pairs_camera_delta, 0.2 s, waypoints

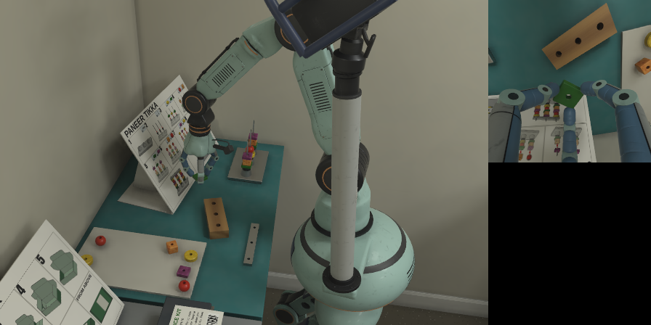R -131 36 1382, -6 82 57, -78 32 -53, 35, tips 0 -24 146, 22 12 146, -23 13 146. Base. Camera 978, 4 -82 -58

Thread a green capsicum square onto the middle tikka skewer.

position x=+28 y=-34 z=+30 rotation rx=-0.2 ry=+7.3 rz=+4.3 grip=-15 thumb thumb_x=+0 thumb_y=+7 thumb_z=-3 index index_x=-11 index_y=-6 index_z=-4 middle middle_x=+11 middle_y=-5 middle_z=-5 | base forward=+0 left=+0 turn_left=+0.0
